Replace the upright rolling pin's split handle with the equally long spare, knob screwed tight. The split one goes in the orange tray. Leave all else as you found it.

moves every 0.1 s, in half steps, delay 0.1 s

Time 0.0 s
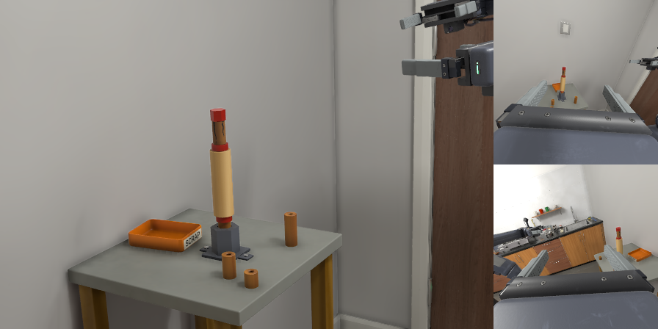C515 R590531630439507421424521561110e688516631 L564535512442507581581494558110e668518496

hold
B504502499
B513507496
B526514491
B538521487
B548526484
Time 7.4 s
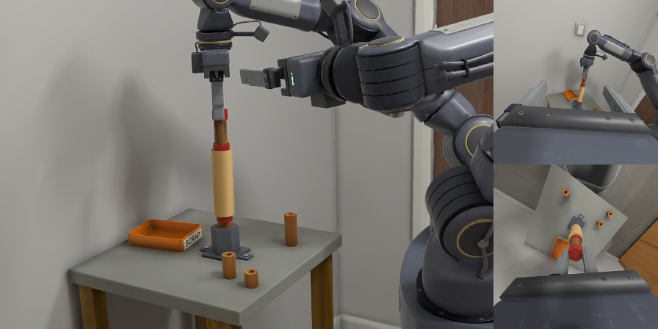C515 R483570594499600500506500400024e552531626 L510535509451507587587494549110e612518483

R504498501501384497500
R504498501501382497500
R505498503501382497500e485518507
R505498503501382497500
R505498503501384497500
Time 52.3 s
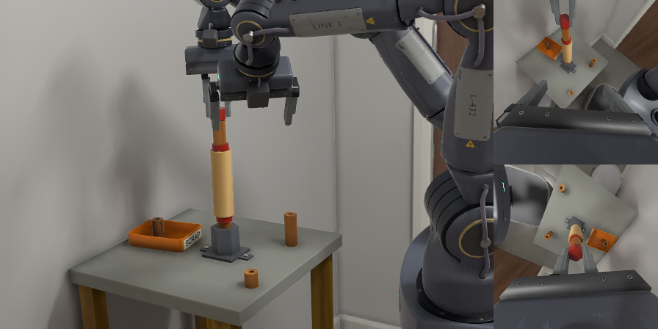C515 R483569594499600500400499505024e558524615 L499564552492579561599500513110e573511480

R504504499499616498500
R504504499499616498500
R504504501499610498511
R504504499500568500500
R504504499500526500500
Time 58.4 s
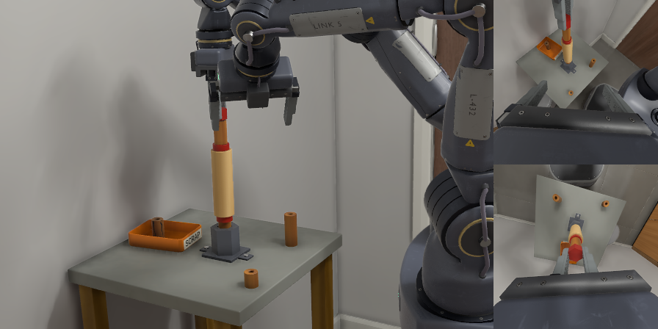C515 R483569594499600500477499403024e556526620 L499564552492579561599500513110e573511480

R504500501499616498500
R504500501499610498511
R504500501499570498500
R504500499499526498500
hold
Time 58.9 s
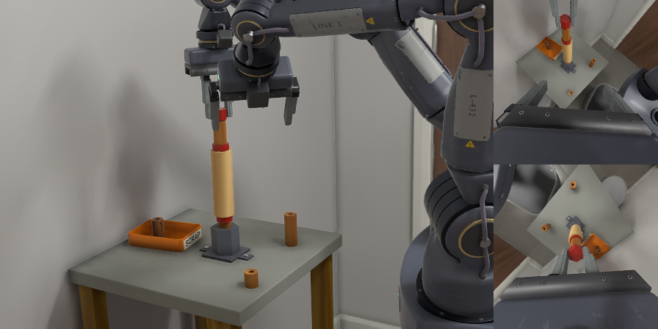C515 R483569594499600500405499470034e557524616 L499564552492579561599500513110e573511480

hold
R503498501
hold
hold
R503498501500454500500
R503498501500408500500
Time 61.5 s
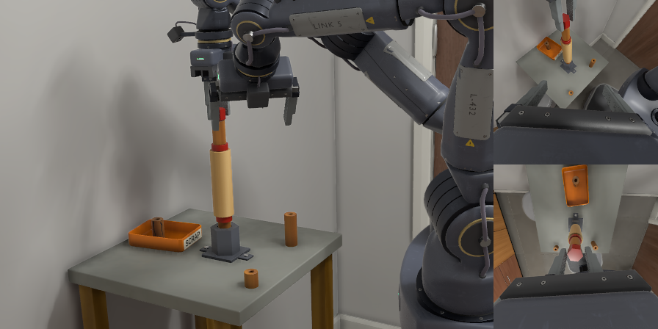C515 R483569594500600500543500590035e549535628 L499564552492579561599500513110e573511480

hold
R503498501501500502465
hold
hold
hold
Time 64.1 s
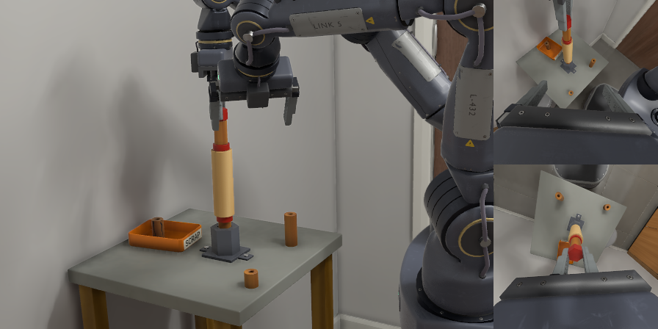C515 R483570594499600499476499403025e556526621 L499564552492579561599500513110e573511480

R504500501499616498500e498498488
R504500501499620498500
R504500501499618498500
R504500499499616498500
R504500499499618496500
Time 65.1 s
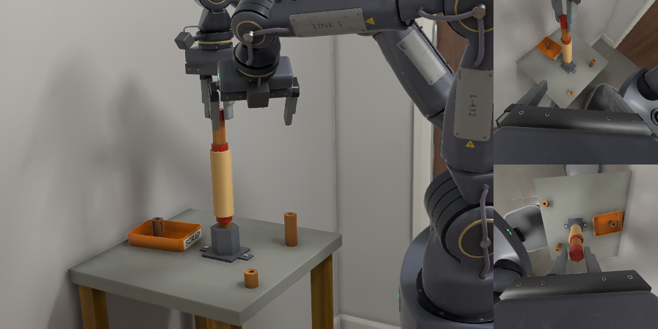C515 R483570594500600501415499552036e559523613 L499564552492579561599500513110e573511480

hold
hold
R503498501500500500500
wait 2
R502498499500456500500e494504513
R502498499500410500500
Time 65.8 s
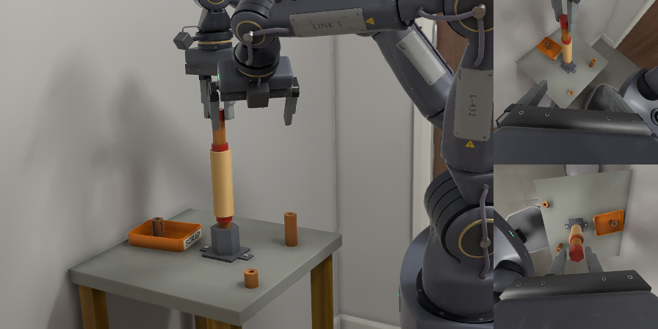C515 R483570594500600500415500553036e558523613 L499564552492579561599500513110e573511480

R503498501500388500500
R503500501500388500500
R503498501500388500500
R503498501500388500500
R503498501500386500500
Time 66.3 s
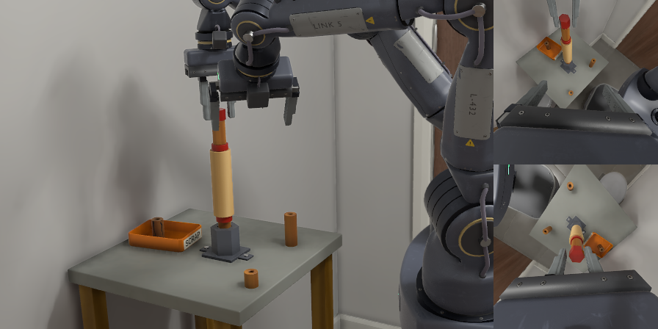C515 R483570594500600500406500466036e557525617 L499564552492579561599500513110e573511480

R502500499498388501500
R502500499500390500500e491514518
R502500499500388500500
R503498501500388500500
R503498501500386500500
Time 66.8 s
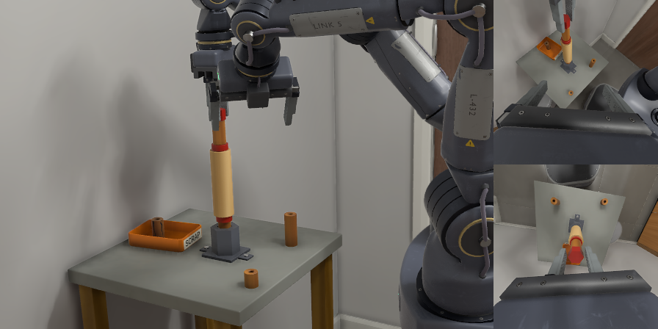C515 R483570594500600500478500402036e555527620 L499564552492579561599500513110e573511480

R504498501500386500500
R502500499500386500500
R502498499500388500500
R503498501500386500500
R503498501500386500500e490514514
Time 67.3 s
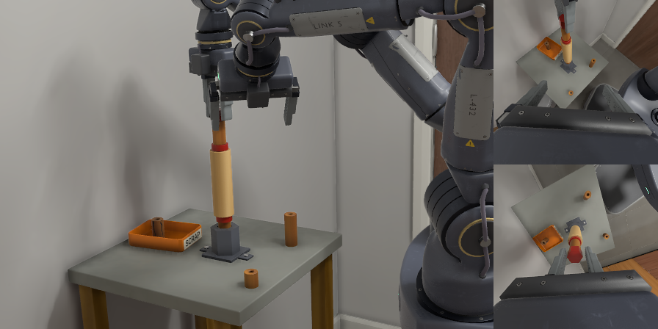C515 R483570594500600500571500430036e553529623 L499564552492579561599500513110e573511480

R503500501500388500500
R503500501500386500500
R502498499500386500500
R502498499500386500500
R502500499500386500500
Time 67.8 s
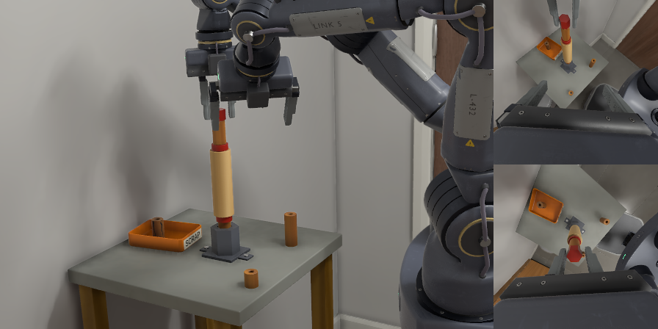C515 R483570594500600501597500523036e551532626 L499564552492579561599500513110e573511480

R503500501498388501500e489516512
R503498501498388501500
R503498501500390500500
R504498499500396500500
R502500499500432500500
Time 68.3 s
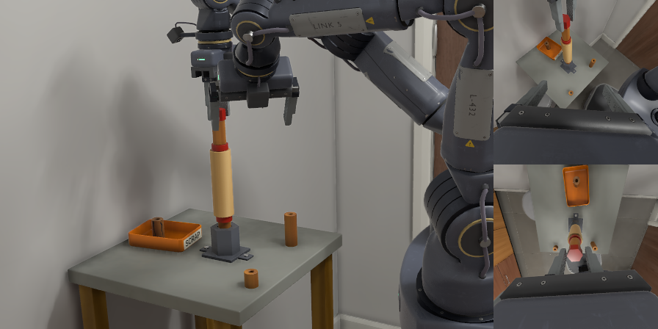C515 R483570594500600500532500595036e549535628 L499564552492579561599500513110e573511480

hold
hold
R502498499500500500464
hold
hold
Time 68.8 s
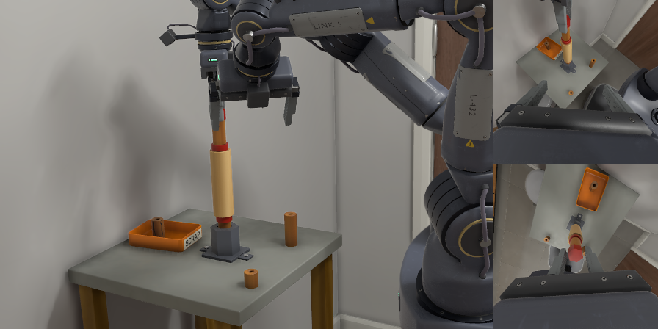C515 R483570594500600500503500600036e549536628 L499564552492579561599500513110e573511480

hold
hold
hold
R503498501501548502500
R503498501501594502500e506494498
R503498501500616500500
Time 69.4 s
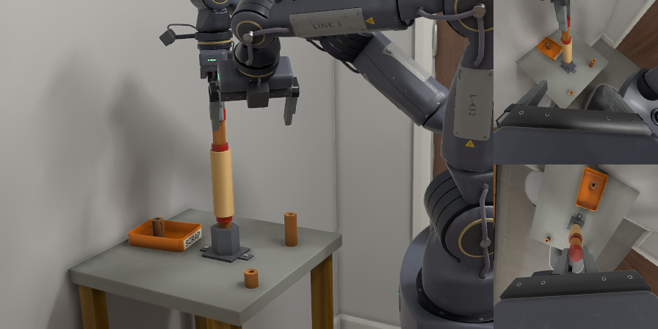C515 R483570594500600500513500599025e549535628 L499564552492579561599500513110e573511480

R503498501500614500500
R503498501502602499500
R504498501502586499500
R503498501502578499500
R504498501502578499500
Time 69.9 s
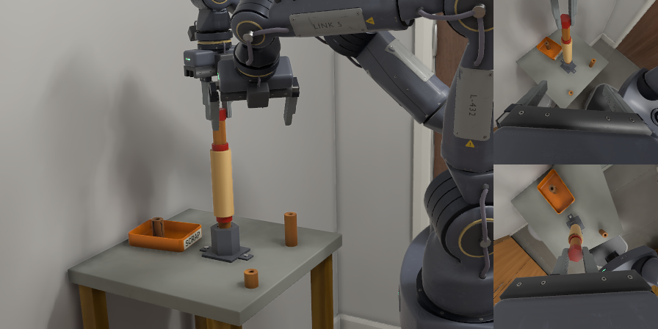C515 R483570594500600499584500554025e551533627 L499564552492579561599500513110e573511480

R504498501502576499500
R504498501502576499500e500498494
R503498501501576497500
R503498503501578497500
R505498503501576497500
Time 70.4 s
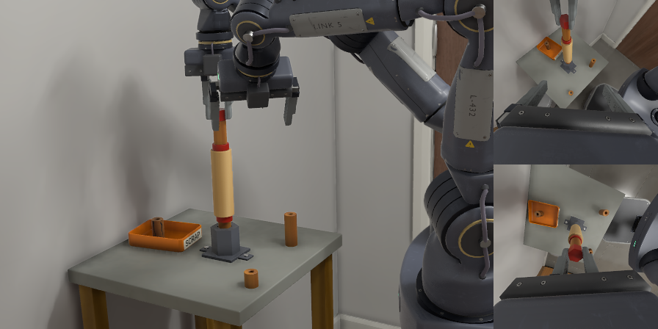C515 R483570594499600499598500481025e552531625 L499564552492579561599500513110e573511480

R504498501501576497500
R504498501501578497500
R504500501501578497500
R504500501501576497500
R504500501501576497500
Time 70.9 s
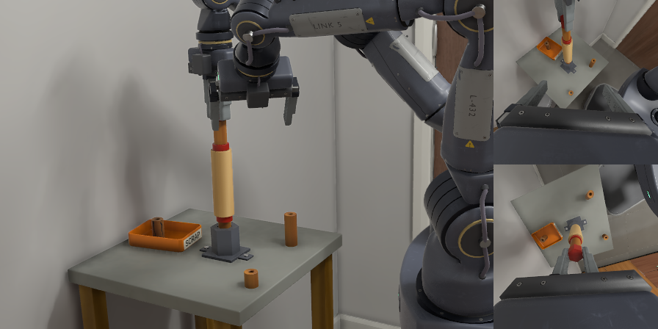C515 R483570594499600499569500427025e554529623 L499564552492579561599500513110e573511480

R504500501501578497500
R504500501501578496500e496500493
R504500501501578496500
R504500501499576496500
R506500500499578498500
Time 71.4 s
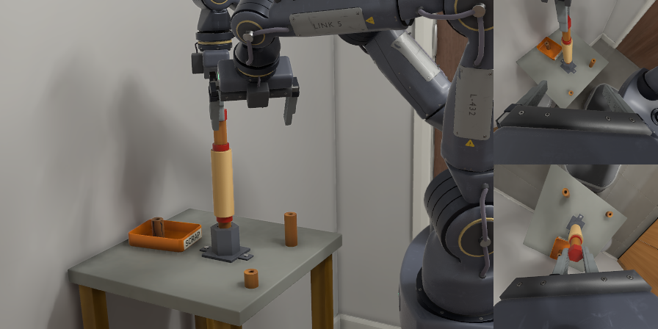C515 R483570594499600500501500400025e555527621 L499564552492579561599500513110e573511480

R504500501499578496500
R504500501499576496500
R502498499501488502500
hold
hold
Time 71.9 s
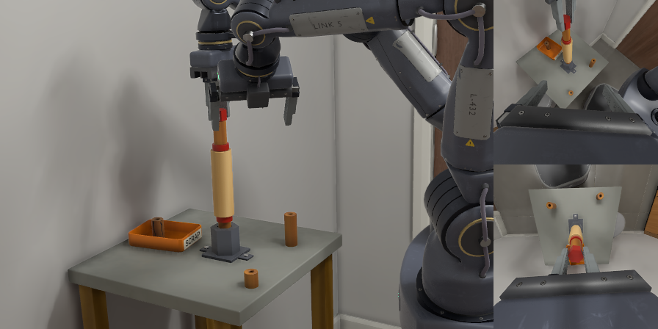C515 R483570594499600500462500407028e556526620 L499564552492579561599500513110e573511480

hold
hold
hold
R501498502501510502500
R501498502501520502500
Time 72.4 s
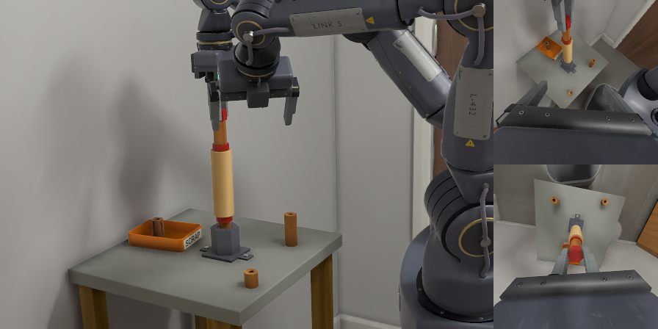C515 R483570594499600500470500405027e556526620 L499564552492579561599500513110e573511480

R501498502501524502500
R503498501501524502500
R503498501501524502500
R502498499501526502500
R500498500501528502500
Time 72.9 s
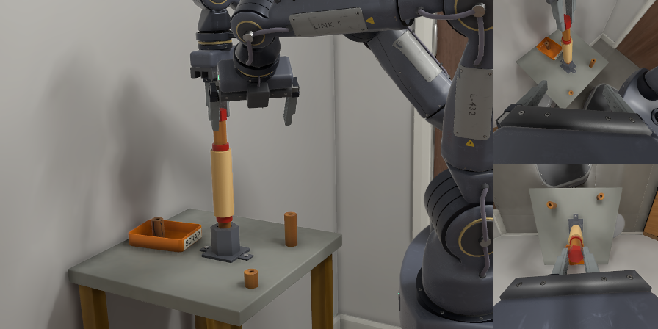C515 R483570594500600500453500412027e556526619 L499564552492579561599500513110e573511480

R503498501500498500500
hold
hold
hold
hold
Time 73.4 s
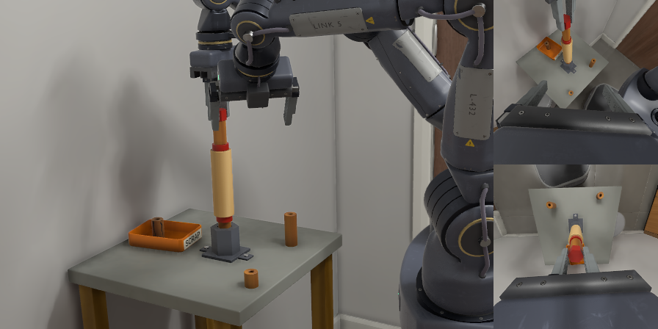C515 R483570594499600500452500412027e556525619 L499564552492579561599500513110e573511480

R504498499500498500517
hold
hold
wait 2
R503498501
hold
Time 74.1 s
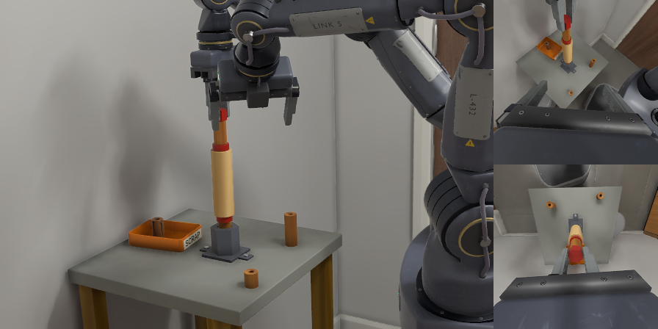C515 R483570594499600500453500412030e557525619 L499564552492579561599500513110e573511480

hold
R503492501500500500540
R502474499500500500540
R503454501501500504540
R501438510504500518537
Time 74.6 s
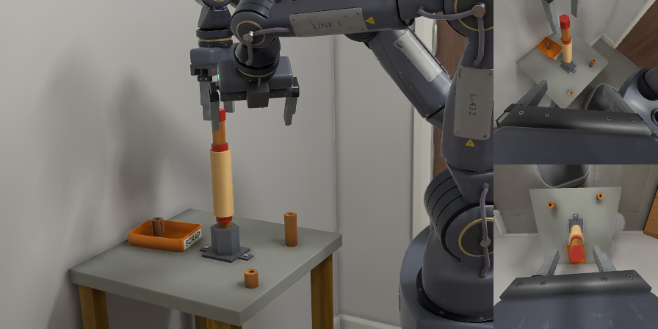C515 R483568594499600500453500412073e556525618 L499564552492579561599500513110e573511480

R505438530507502529500
R517452564507500535500
R525472591507500535500
R531482610508500537500
R531486603510500537500
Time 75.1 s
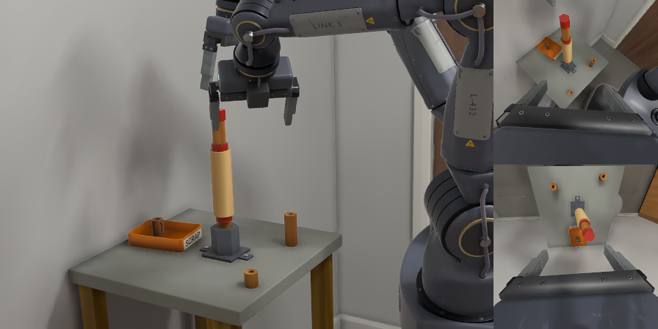C515 R486555605476597505454493412110e572517625 L499564552492579561599500513110e573511480

R529488596509500533500
R526490580507500529500
R518492557505500522500
R512494536502500514500
R505496515
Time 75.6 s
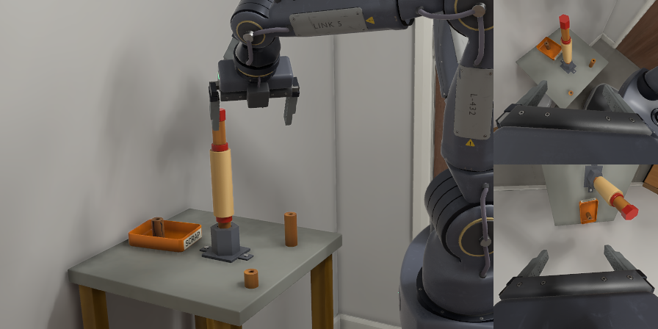C515 R492553628450586511457487411110e598512633 L499564552492579561599500513110e572511480

hold
hold
hold
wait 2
R501498497
hold
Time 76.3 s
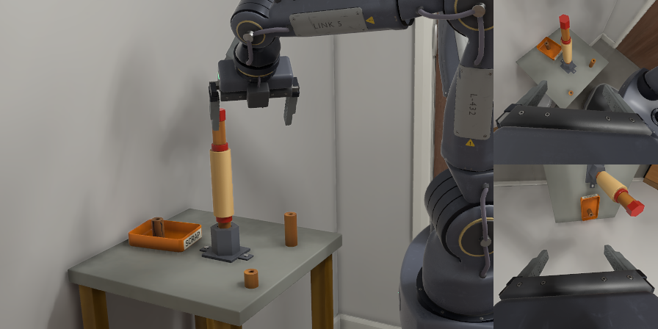C515 R492552630448585512457486411110e600512633 L499564552492579561599500513110e573511480

hold
hold
hold
hold
hold
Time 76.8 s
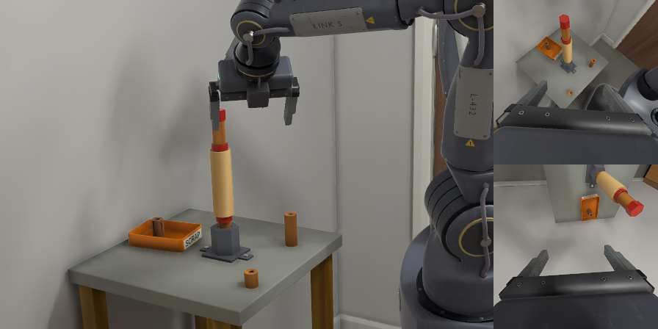C515 R492552630448585512457486411110e600512633 L499564552492579561599500513110e573511480

hold
hold
hold
hold
hold
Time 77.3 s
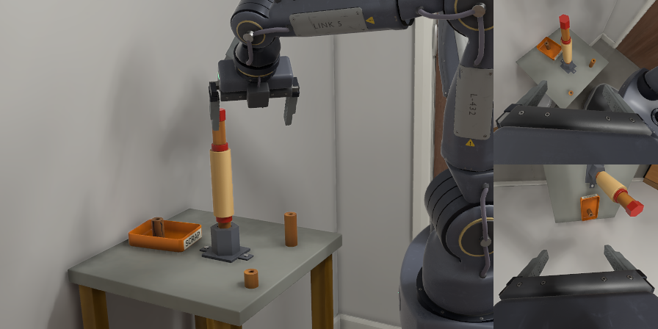C515 R492552630448585512457486411110e600512633 L499564552492579561599500513110e573511480

done
